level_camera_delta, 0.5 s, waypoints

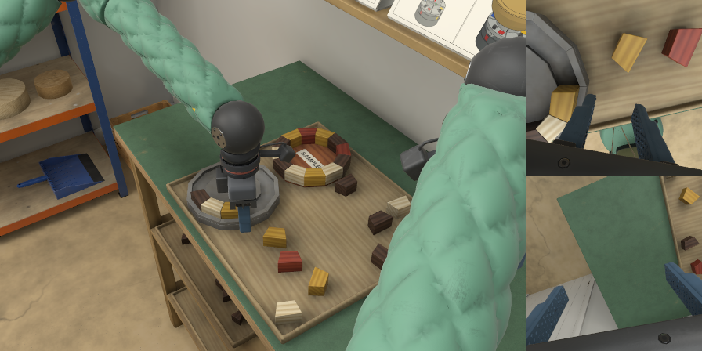R 221 486 437, 0 100 0, -42 0 91, 110. L -62 741 736, -1 100 0, 6 0 -100, 42. Camera 823, -2 66 75, 100 4 0

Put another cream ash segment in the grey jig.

R500500501500500500500 L575512323500492500500
